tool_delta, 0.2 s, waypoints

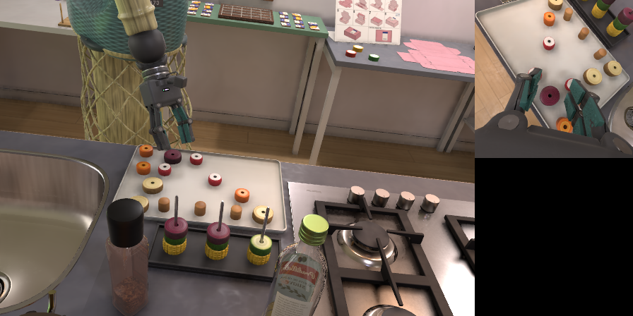R -92 525 822, 36 82 -45, -78 0 -62, 54. Base. Camera 592, 6 56 82, 99 -11 0

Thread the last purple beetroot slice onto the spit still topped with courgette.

R499501503500500500500 B500500500
